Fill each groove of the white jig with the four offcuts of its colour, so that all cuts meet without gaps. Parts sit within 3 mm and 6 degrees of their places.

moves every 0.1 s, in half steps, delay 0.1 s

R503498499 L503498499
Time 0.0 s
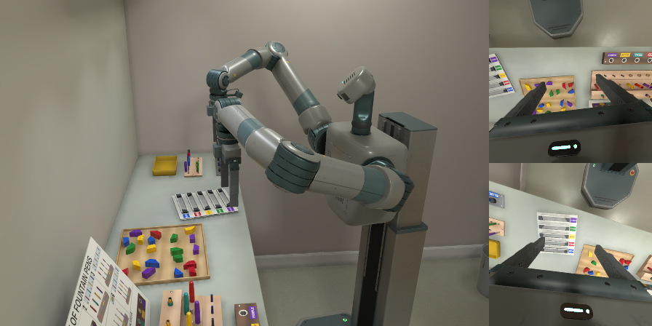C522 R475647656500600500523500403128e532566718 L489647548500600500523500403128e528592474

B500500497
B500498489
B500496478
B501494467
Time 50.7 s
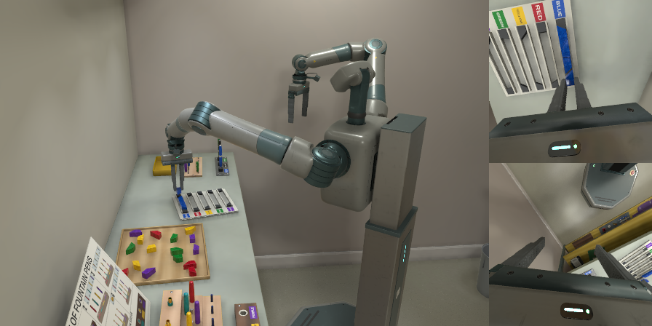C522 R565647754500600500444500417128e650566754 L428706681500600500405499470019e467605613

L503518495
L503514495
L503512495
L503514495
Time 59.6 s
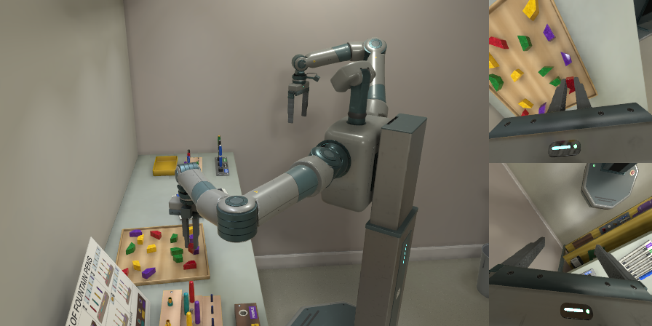C522 R565647754500600500444500417128e649566754 L455704567500600499597500475019e494633492

L494494608503588499500
L494494606500588500500
L494494608502588501500
L494494608502588501500
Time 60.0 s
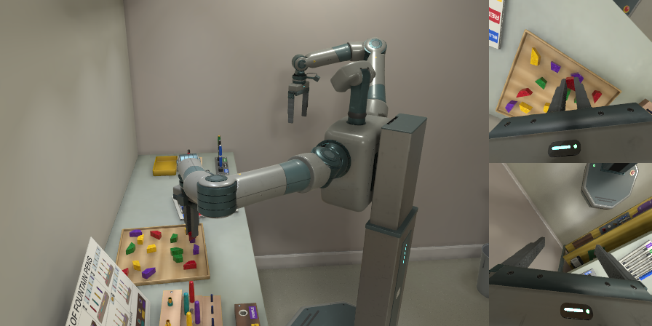C522 R565647754500600500444500417128e649566754 L454703585500600500571499430019e481624506

L494496608502588501500
L494496608502588501500e444468604
L494496608500590500500
L494494606500590500500
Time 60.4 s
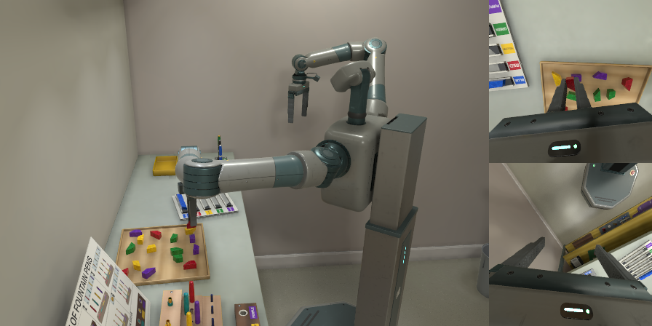C522 R565647754500600500444500417128e649566754 L452703601500600500533500406019e470619522

L494494606500588500500
L494496606502588501500
L494496608502588501500e468488611
L492498607502588501500e473488609
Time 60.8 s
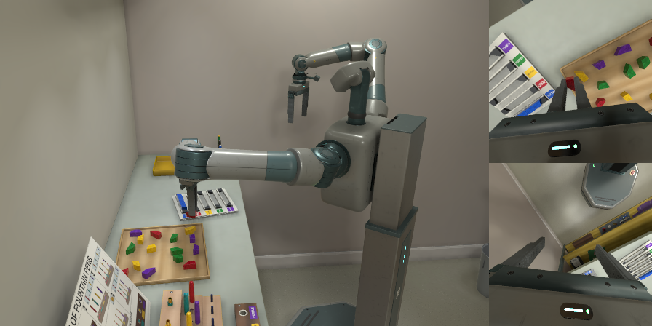C522 R565647754500600500444500417128e649566754 L451702620500600499482499402019e463616540

L491496609502588501500
L494500608502588501500
L493500606502588501500
L494502593502580501500
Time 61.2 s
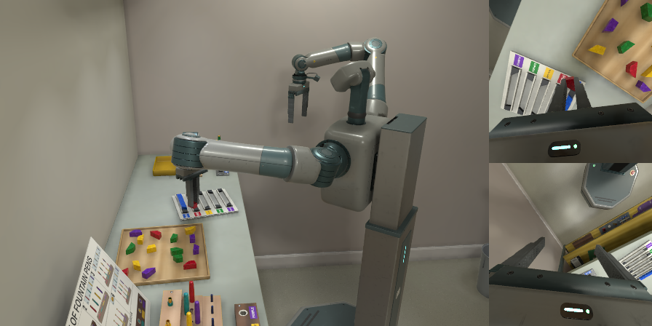C522 R565647754500600500444500417128e649566754 L449702638500600500436500424019e459614559

L495504578502568501500
L498506559502550501500
L498510539502534501500
L499512520
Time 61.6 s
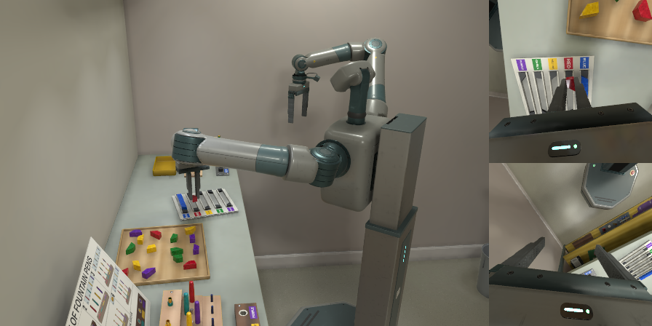C522 R565647754500600500444500417128e649566754 L448703654500600500409500459019e457616572

L501514507
hold
L501504498
hold
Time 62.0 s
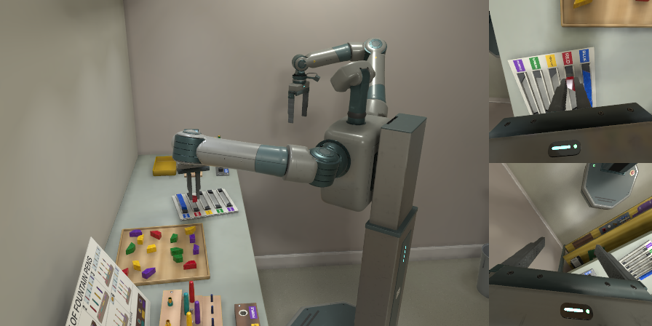C522 R565647754500600500444500417128e649566754 L448705658500600500405500470019e457618575

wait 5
L502498496
hold
hold
hold
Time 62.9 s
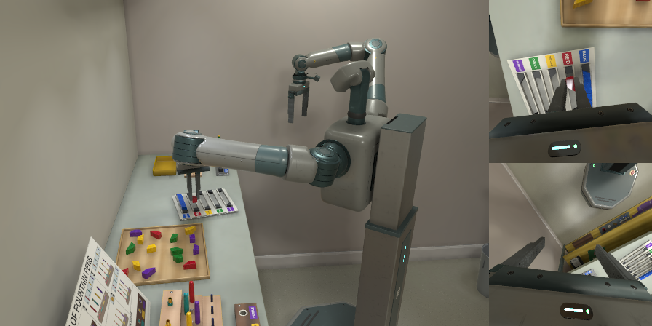C522 R565647754500600500444500417128e649566754 L448706658500600500405500470019e457618575

L501508498
L502516501e499504515
L502526501
L502528501
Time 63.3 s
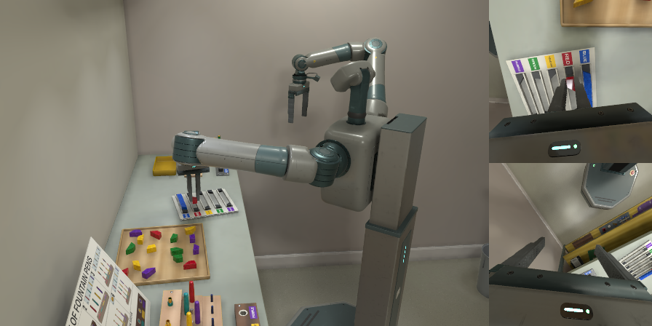C522 R565647754500600500444500417128e649566754 L448707658500600500405500470019e457619575

L502528496
L503524495
L503518495
L503512495
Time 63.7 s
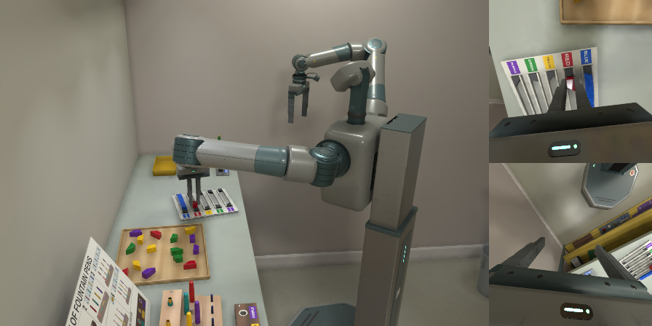C522 R565647754500600500444500417128e649566754 L448712658500600500405500470019e456620576

hold
hold
hold
L502498496500500500517
hold
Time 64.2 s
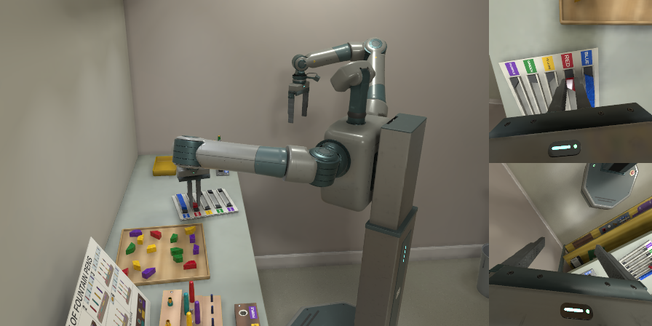C522 R565647754500600500444500417128e649566754 L448713657500600500405500470019e456621576

hold
L501498498
L500496500
L500480500
L500462496
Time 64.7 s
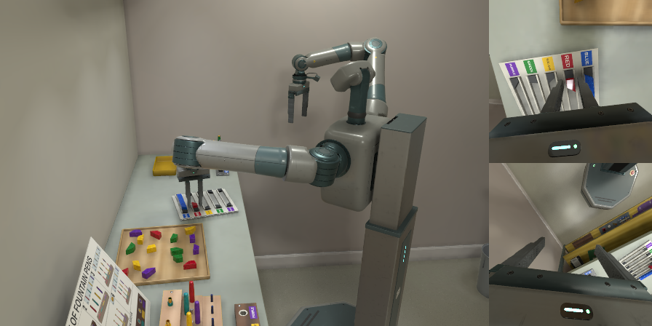C522 R565647754500600500444500417128e649566754 L448713657500600500405500469036e456621576

L494454481499492502500
L487460463500482500500
L476472435498470499500
L467478413500458500500
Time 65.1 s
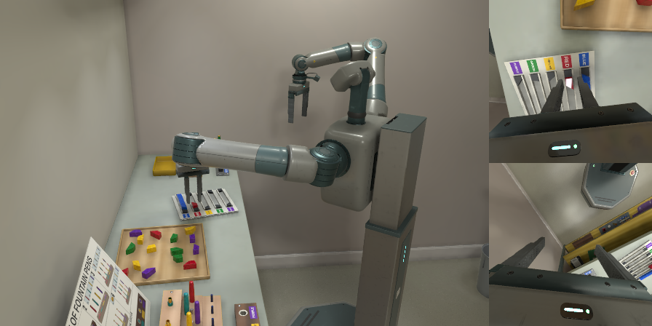C522 R565647754500600500444500417128e649566754 L447707655500600500406500466036e457618573

L459484393500450500500e510492407
L455486382500442500500e514494404
L451488378500440500500e518498400
L452492376498440499500e521504403
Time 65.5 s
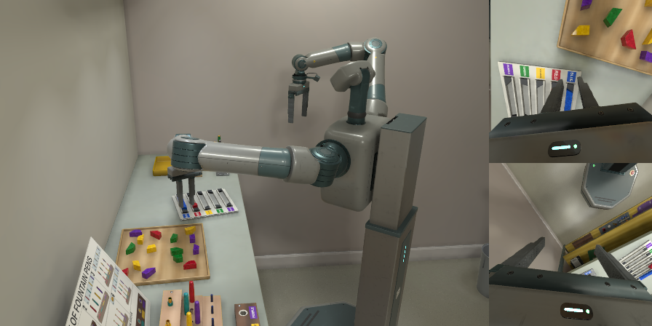C522 R565647754500600500444500417128e649566754 L441704639500600500419500442036e458617558

L452494376500440500500e523506407
L452494376500440500500
L452496376500438500500
L452496376500438500500
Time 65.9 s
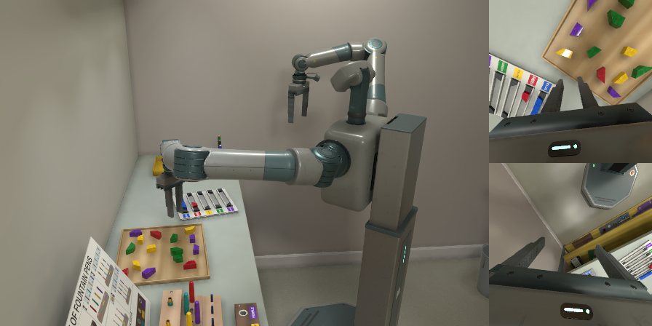C522 R565647754500600500444500417128e649566754 L432703618500600500444500417036e463618540

L452496376498438499500
L452496376497440501500
L452496376497440501500e530512439
L452496376499440502500e531510442
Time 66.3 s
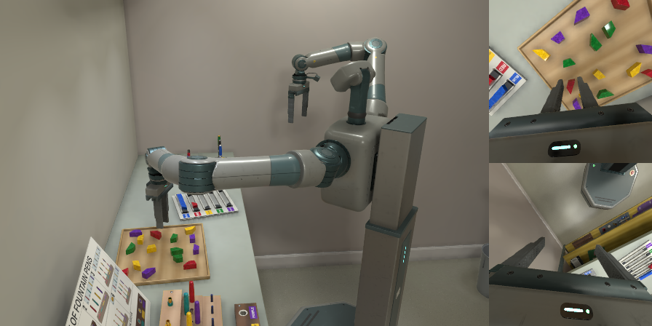C522 R565647754500600500444500417128e649566754 L424703597500600500477500403036e468621526

L452496376500440500500e531510446
L452496376500440500500e527514453
L452498376499438502500e524514460
L453500379499438502500e521514466
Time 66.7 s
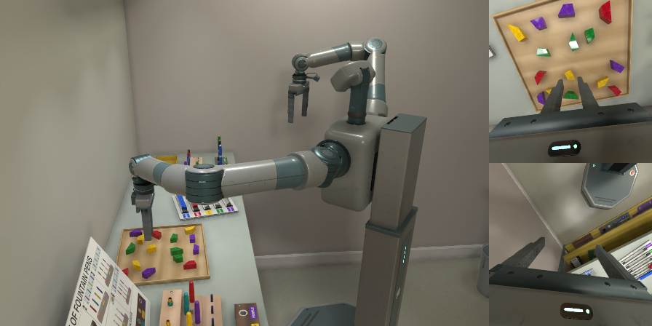C522 R565647754500600500444500417128e649566754 L415703576501600501513500401036e474623516

L453500379499440502500e519512471
L454502380499440502500e516510477
L458506390497446501500
L464508406497454501500
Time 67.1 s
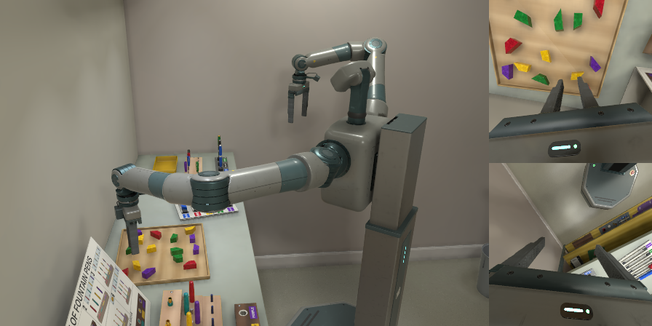C522 R565647754500600500444500417128e649566754 L408703558500600501543500410036e478625510

L474512431499468502500
L484516454499478502500
L492518476
L498516490
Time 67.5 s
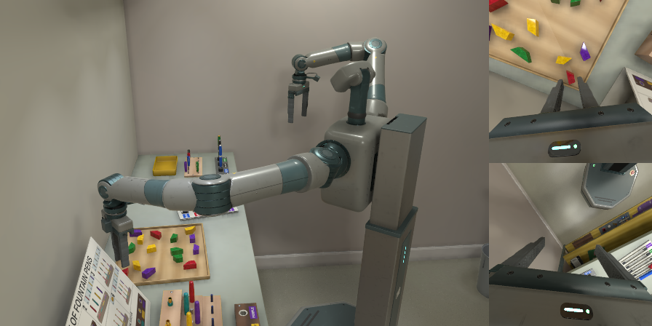C522 R565647754500600500444500417128e649566754 L402706542500600500565500424036e479627508

L501510498500498500500
hold
hold
hold
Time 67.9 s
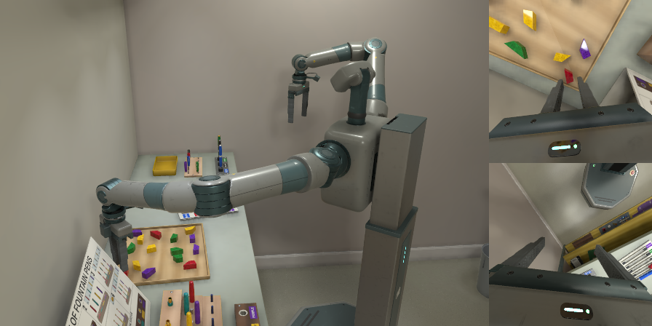C522 R565647754500600500444500417128e649566754 L401708541500600500567500426036e479627508

hold
hold
L504496502
hold
L504496502
L504496502
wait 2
L502510501
L501524503
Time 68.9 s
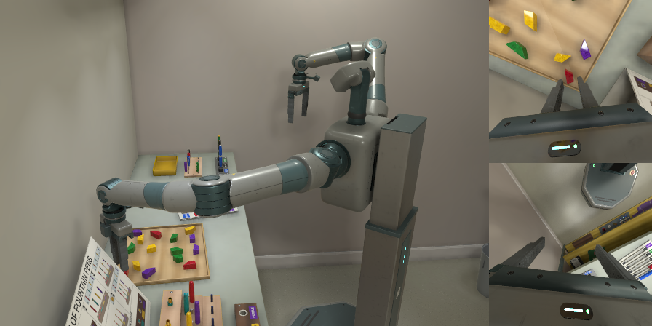C522 R565647754500600500444500417128e649566754 L401708541500600500567500426036e479627508

L501534503
L502534501
L502524501
L503514499
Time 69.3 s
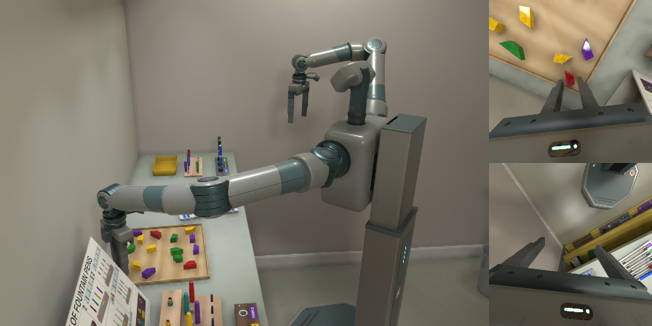C522 R565647754500600500444500417128e649566754 L401714542500600500567500426036e478629509

hold
hold
hold
L502498501500500500464
hold
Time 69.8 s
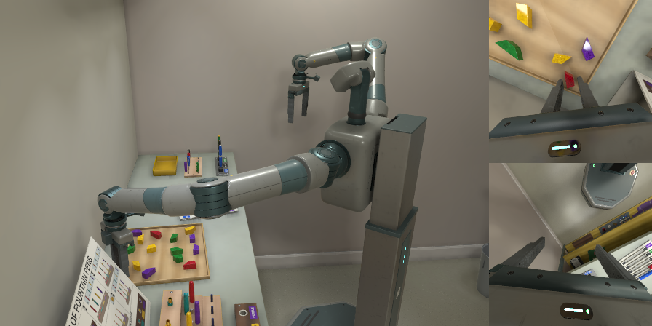C522 R565647754500600500444500417128e649566754 L401715541500600500567500426036e478629509

hold
hold
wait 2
L503486499
L503474499
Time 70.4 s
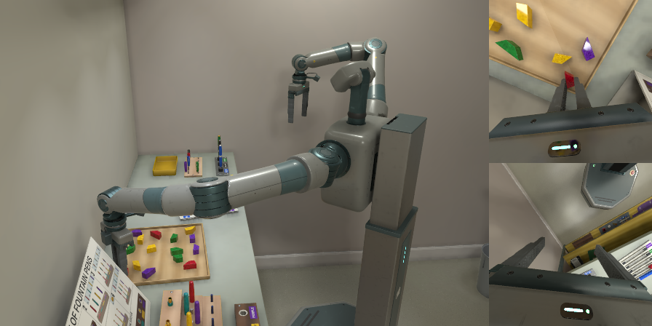C522 R565647754500600500444500417128e649566754 L401715542500600500567500426019e478629510

L502456501
L505446504500502500500
L508452520500508500500
L516464539498518499500
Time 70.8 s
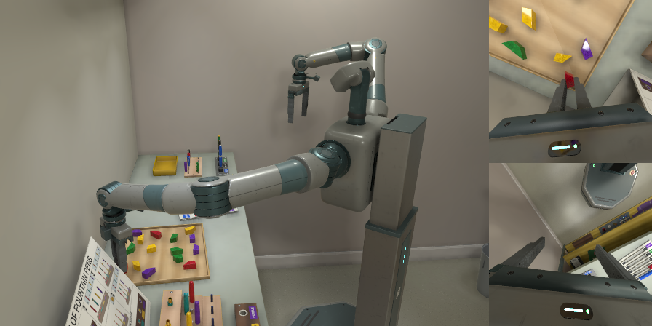C522 R565647754500600500444500417128e649566754 L401710542500600500567500426019e478628509

L526476569498532499500e490484515
L536480594500542500500e489482517
L542484614500552500500
L548488624500556500500
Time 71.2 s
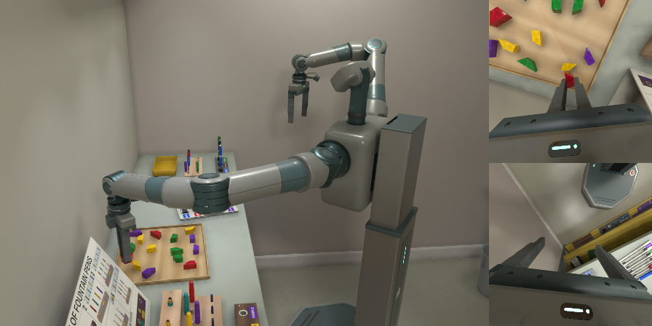C522 R565647754500600500444500417128e649566754 L404705551500600500555500416019e478626510

L549490631500560500500
L550492634501560498500
L550492634501560498500e468480556
L550494634503560499500e463480566
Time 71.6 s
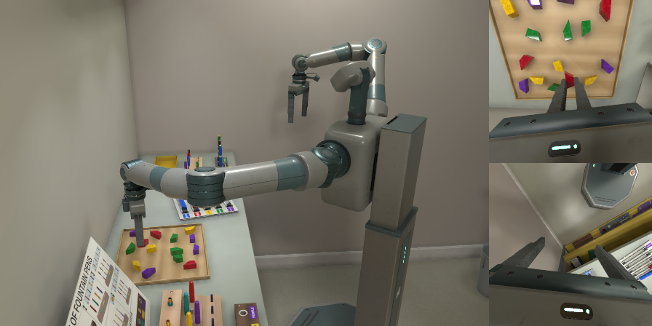C522 R565647754500600500444500417128e649566754 L412704573500600499524499403019e474623516

L551494632503560499500e463480571
L550494634503562499500e461484579
L550494634500562500500e463484584
L548494633500562500500e464484591
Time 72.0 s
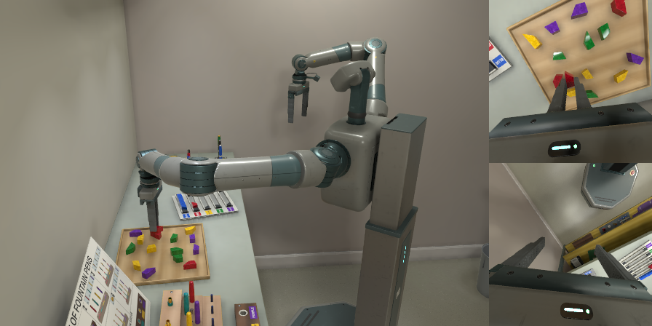C522 R565647754500600500444500417128e649566754 L420703595500600500488500401019e468620527

L549496631500560500500e467484595
L549494631501560498500
L548496633503560499500
L550496634503560499500
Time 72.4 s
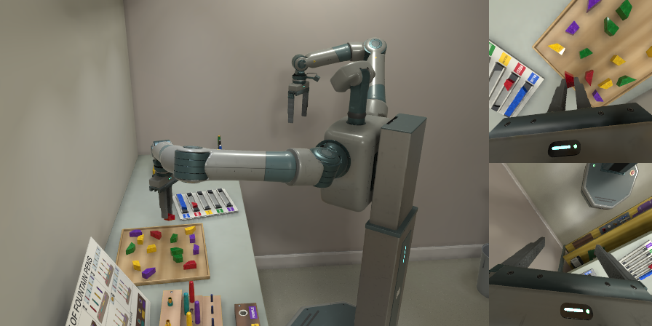C522 R565647754500600500444500417128e649566754 L427702618500600499454499411019e462617542

L548496633502560501500
L549496631500560500500e483496616
L548498633500562500500e488494624
L549500631500560500500
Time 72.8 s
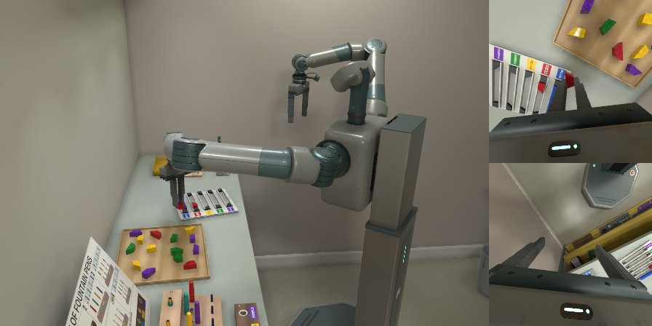C522 R565647754500600500444500417128e649566754 L434702638500600500429500430019e458617561

L543502617502554501500
L536502598502546501500
L527506571502534501500
L519510547502522501500
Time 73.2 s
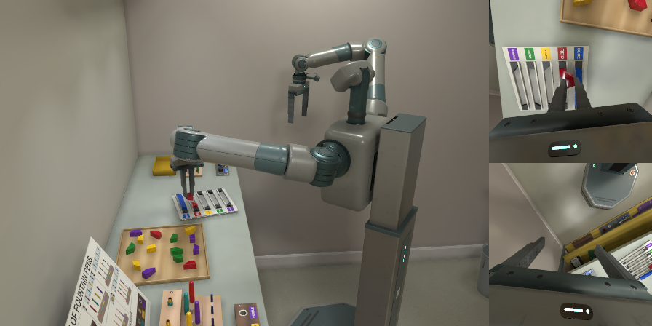C522 R565647755500600500444500417128e649566754 L442703661500600499408500460019e457617579

L510512525502512501500
L505514509
L502510501
hold
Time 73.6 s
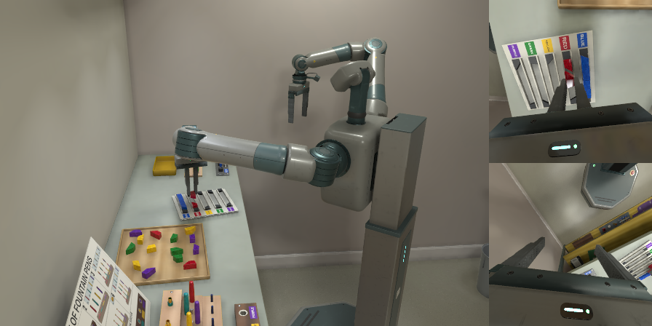C522 R565647754500600500444500417128e649566754 L445705668500600500405500470019e457618585

hold
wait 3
L500500496
hold
hold
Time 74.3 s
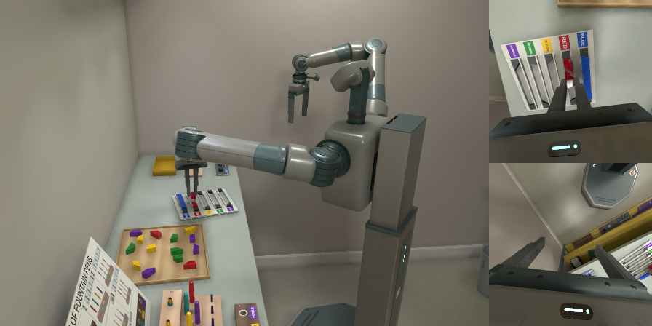C522 R565647754500600500444500417128e649566754 L445706668500600500405500470019e457619585

hold
L504506497
L504516495
L504526495
L504528497
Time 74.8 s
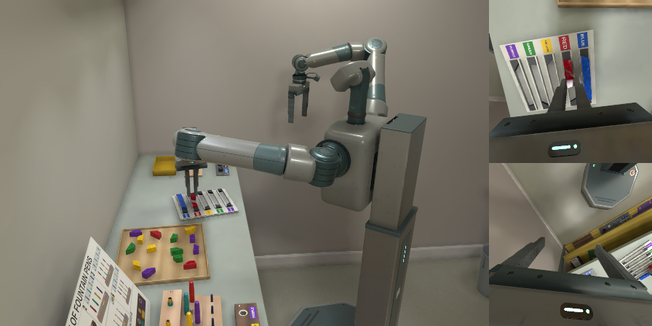C522 R565647754500600500444500417128e649566754 L445707667500600500405500470019e457620585

L502526496
L502524496
L503518495e499510506
L503512495e500504504
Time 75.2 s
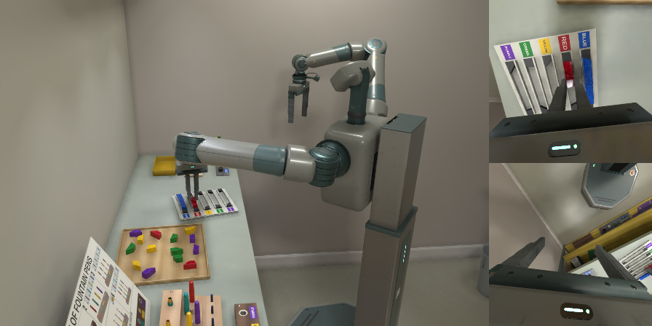C522 R565647754500600500444500417128e649566754 L445712667500600500405500470019e457622585

hold
hold
hold
L502500496500500500517
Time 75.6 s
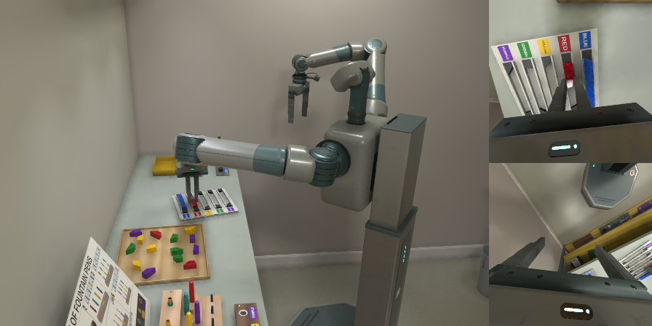C522 R565647754500600500444500417128e649566754 L445713667500600500405500470019e457622585

hold
hold
L501498498
L501494498
L501478498
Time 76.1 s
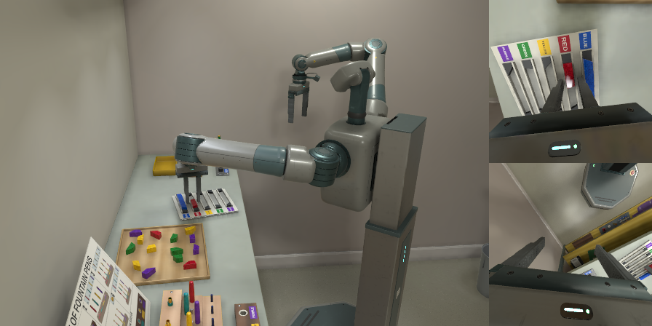C522 R565647754500600500444500417128e649566754 L445714666500600500405500470036e457622585

L500462496
L502454479500492500500
L506458456500484500500
L508468426500472500500
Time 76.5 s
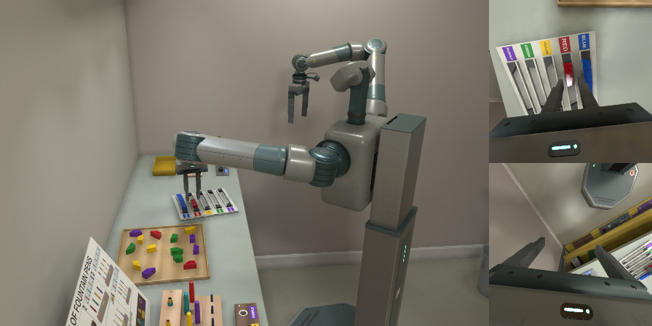C522 R565647754500600500444500417128e649566754 L445709666500600500405500469036e457620584

L510476398500462500500
L510482376500454500500e505484385
L512486363501450498500e512486370
L515490356501446498500
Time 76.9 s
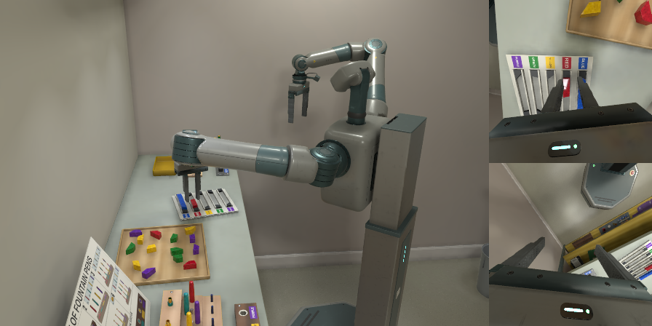C522 R565647754500600500444500417128e649566754 L446704651499600500413499451036e457617569

L516494354499446497500
R501498498 L516494354498446499500
L515496356498446499500
L515496356498444499500
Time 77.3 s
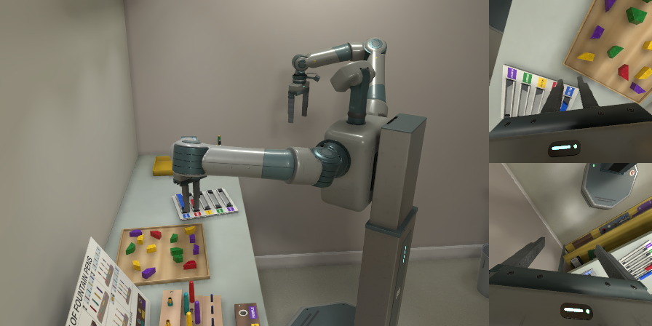C522 R565647754500600500444500417128e649566754 L449703627500600500432500426036e461616544

L515498356498444499500e556520367
L515496356498446499500e564522373
L514496358500446500500
L515498356498446499500
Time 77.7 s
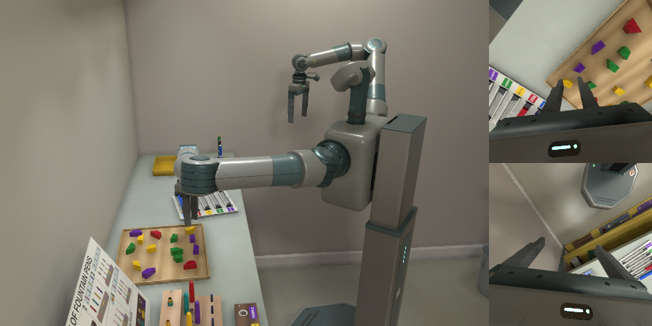C522 R565647754500600500444500417128e649566754 L451703602500600500460500409036e471620521

L515498356498446499500
L515500356498446499500
L515502360498446499500
L513506373498452499500
